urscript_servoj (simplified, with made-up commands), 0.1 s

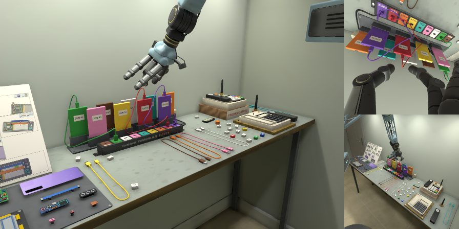R joints -35 53 10 98 26 -3 -129, 654 584 1062, 33 42 -84, -79 61 0, 36, tips 0 -30 176, 30 127 155, 0 28 178, -30 128 153. Torso joints 769. Base. Camera -398 589 1231, 95 -9 -29, -9 -100 0
servoj([-0.6151, 0.9278, 0.1803, 1.7137, 0.4467, -0.0513, -2.2483])
rq_move(196)
set_thumb([0.000, -0.030, 0.176])
set_index([0.030, 0.127, 0.155])
set_middle([0.000, 0.028, 0.178])
set_ring([-0.030, 0.128, 0.153])
set_torso([0.769])
set_base([0.000, 0.000, 0.0000])

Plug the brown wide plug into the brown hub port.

servoj([-0.5701, 0.9308, 0.2414, 1.7859, 0.4809, -0.1293, -2.3114])
rq_move(150)
set_thumb([0.000, -0.043, 0.168])
set_index([0.030, 0.125, 0.157])
set_middle([0.000, 0.041, 0.170])
set_ring([-0.030, 0.124, 0.156])
set_torso([0.768])
set_base([0.000, 0.000, 0.0001])
